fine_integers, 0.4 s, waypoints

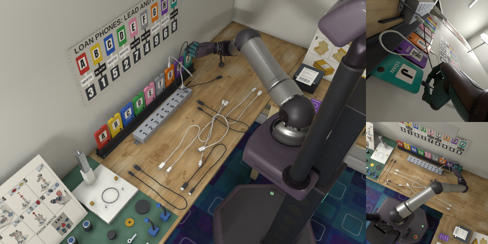R 737 -172 169, 98 21 3, -21 97 10, 1, tips 15 35 107, 19 57 109, 7 45 62, -10 43 56, -22 41 51. Base. Camera -175 811 1168, 45 -47 -76, -72 -69 0
73653,-17191,16915,-872,15466,2437,117,1524,3475,10663,1855,5696,10854,673,4487,6247,-1029,4336,5582,-2226,4134,5058,0,0,0

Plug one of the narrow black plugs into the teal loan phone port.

73871,-17146,17406,-943,16098,2198,876,1521,2839,10765,1756,6224,10854,671,4489,6238,-1062,4349,5572,-2194,4133,5053,-2,-2,0
